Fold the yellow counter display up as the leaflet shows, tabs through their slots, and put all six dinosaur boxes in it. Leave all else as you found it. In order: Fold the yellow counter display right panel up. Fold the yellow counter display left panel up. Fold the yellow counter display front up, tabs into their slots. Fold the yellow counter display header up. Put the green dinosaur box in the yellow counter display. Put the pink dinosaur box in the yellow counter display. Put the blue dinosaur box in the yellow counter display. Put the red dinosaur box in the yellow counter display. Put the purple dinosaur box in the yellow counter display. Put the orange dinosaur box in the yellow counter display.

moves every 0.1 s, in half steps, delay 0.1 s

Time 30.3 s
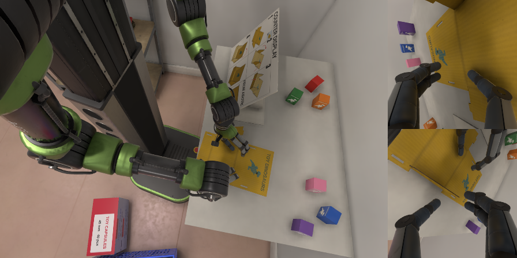C567 R534679278553581524574441534045t500469646i512530647m488530647e436602285 L552697313554570453448572546053t500541647i512471647m488471647e497606400

R490498591501546496500 L450476619498558501500t500489499
R485548609 L441484631498560499500t500487499
R483592597499508498500 L444492619495558497500
R487610562502502499500 L457506586494550495500t500495499
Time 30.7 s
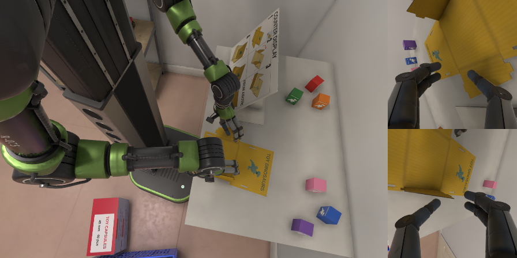C567 R534678288560580504580440507045t500469646i512530647m488530647e432601274 L545692329536570438463572560047t500535646i512471647m488471647e482600411

R495602531 L473518556494542495500
R498582509 L486520529497528497500
R501564502
R496546501 L499506504499504498500
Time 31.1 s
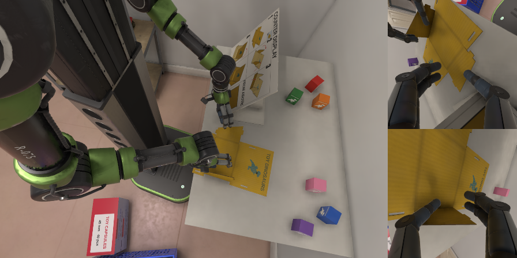C567 R532695296560580504579440506045t500469646i512530647m488530647e439603270 L539694341520567429481574564042t500530645i512471647m488471647e467597403

R492534500
R492522500 L498500501
Rt500497500
Rt500493501
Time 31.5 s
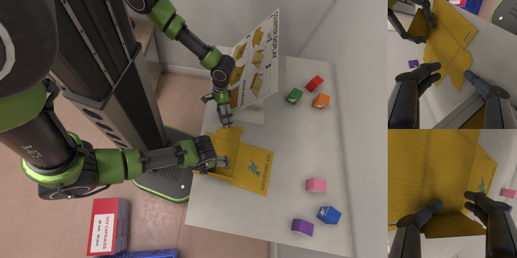C567 R532701296560580504580440506039t500474645i512530647m488530647e441603270 L539695342519567428483575564042t500530645i512471647m488471647e467597403

Rt500491502 L502500499
Rt500489502
Rt500487503
R500506500t500486503
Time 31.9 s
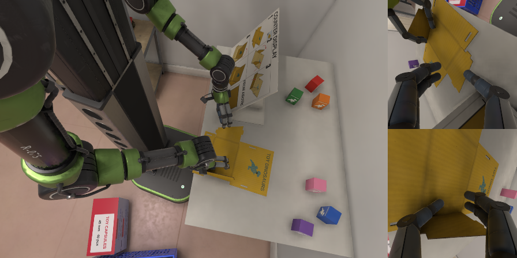C567 R531702296560580505580440506038t500475644i512530647m488530647e441604270 L539695341519567428483575564042t500530645i512471647m488471647e467597403

Rt500485503
Rt500484503 L504500499
Rt500483503
Rt500482502
Rt500481502
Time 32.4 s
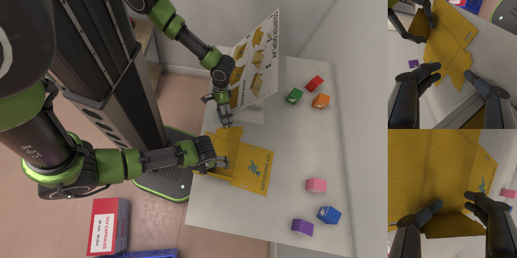C567 R532701296560580505580440506040t500474645i512530647m488530647e441604270 L539695341519567428483575564042t500530645i512471647m488471647e467597403

Rt500481502
Rt500480502
Rt500479502
Rt500478502 L499508498t500501500i500499500m500499500
Rt500478502 L497526497
Rt500477502 L497536497
